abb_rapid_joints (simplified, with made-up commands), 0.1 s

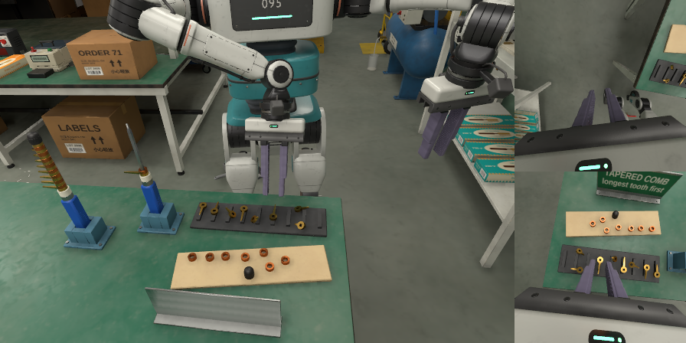R joints 102 8 -118 106 -110 70 114, 458 -19 87, 39 -7 -92, -17 -99 0, 25. L joints 95 58 -92 95 -83 96 -131, 457 324 177, -10 -2 -99, 21 -98 0, 26. Torso joints 364. Base. Camera 1028 -31 590, -79 -3 -62, 1 100 -6
T_ROB_R: MoveAbsJ [101.9,8.3,-117.6,106.4,-109.6,69.8,113.8], v10, fine, tool0;
T_ROB_R: g_MoveTo 25.3;
T_ROB_L: MoveAbsJ [94.8,57.9,-91.8,94.7,-82.6,95.9,-130.9], v10, fine, tool0;
T_ROB_L: g_MoveTo 25.9;
Set_torso [364.0];
Set_base [0.0,0.0,0.0];

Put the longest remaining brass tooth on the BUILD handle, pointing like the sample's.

T_ROB_R: MoveAbsJ [101.8,8.4,-117.6,106.1,-109.4,69.8,113.5], v20, fine, tool0;
Set_base [-0.1,0.0,0.0];
